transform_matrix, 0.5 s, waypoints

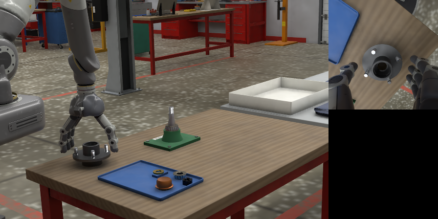R 497 51 64, -1 0 -100, -27 96 0, 141, tips 0 -83 176, 30 81 178, 0 81 178, -30 81 178. Base. Camera -849 -1024 599, 84 49 -24, 50 -87 -4
matrix: -0.961 -0.275 -0.007 0.497 -0.275 0.961 -0.003 0.051 0.008 -0.001 -1.000 0.064; gripper: 0.141; thumb: 0.000 -0.083 0.176; index: 0.030 0.081 0.178; middle: 0.000 0.081 0.178; ring: -0.030 0.081 0.178
base: 0.000 0.000 0.000

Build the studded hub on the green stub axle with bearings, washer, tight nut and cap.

matrix: -0.961 -0.275 0.001 0.496 -0.275 0.961 -0.001 0.051 -0.001 -0.001 -1.000 0.026; gripper: 0.142; thumb: 0.000 -0.084 0.176
